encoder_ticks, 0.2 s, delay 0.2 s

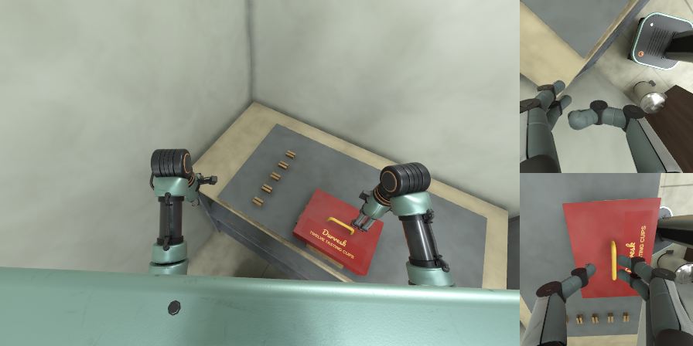R joints -7 21 121 23 -113 -138, 363 -304 1038, -1 0 -100, -86 50 1, 30, tips 0 -24 145, 12 23 146, -12 23 147. L joints -2 -6 118 -7 -112 7, 403 216 1038, 7 0 -100, -98 -18 -7, 20, tips 0 -26 98, 12 -66 146, -12 -59 147. Torso joints 931. Base. Camera 121 3 1677, 52 2 -85, 4 -100 0
1971,2290,3425,2309,767,476,30,0,-24,145,12,23,146,-12,23,147,2024,1976,3393,1973,776,2129,20,0,-26,98,12,-66,146,-12,-59,147,931,0,0,2048

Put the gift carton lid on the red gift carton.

1940,2515,3385,2521,887,549,30,0,-25,145,12,23,146,-12,23,146,2024,1977,3393,1974,776,2130,19,0,-27,100,12,-65,146,-12,-59,147,931,0,0,2048
